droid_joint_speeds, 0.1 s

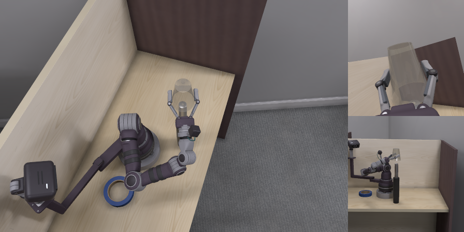R joints 46 100 110 114 -25 61 -48, 112 143 387, -65 66 38, 71 70 0, 64. Camera 417 -203 1127, -33 33 -89, 75 66 -3

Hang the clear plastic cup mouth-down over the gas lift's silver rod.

[0.00, 0.00, 0.00, 0.00, 0.00, 0.00, 0.00, 0.32]
